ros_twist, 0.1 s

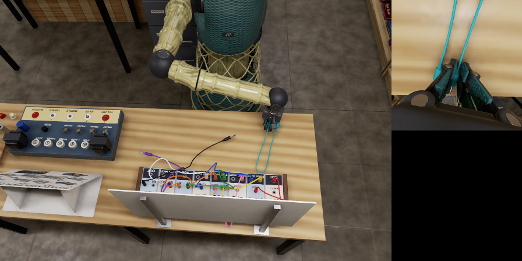R 664 211 863, -2 1 -100, -27 -96 0, 12. Base. Camera 1381 21 2160, -46 -10 -88, -9 99 -7

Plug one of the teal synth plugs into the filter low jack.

twist: {linear: {x: -0.004, y: 0.004, z: 0.175}, angular: {x: 0.00, y: 0.00, z: 0.00}}
gripper: {position: 0.000}
cmd_vel: {linear: {x: 0.000, y: 0.000}, angular: {z: 0.00}}
